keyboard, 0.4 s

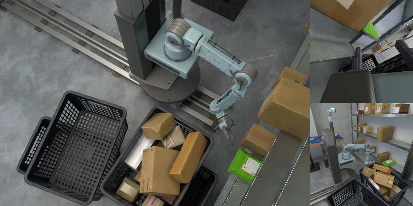R 358 1665 386, 34 1 -94, -47 -87 -18, 72. Base. Camera 1661, -5 94 34, 100 5 0

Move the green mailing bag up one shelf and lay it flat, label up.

> d9 f4 s53 q9
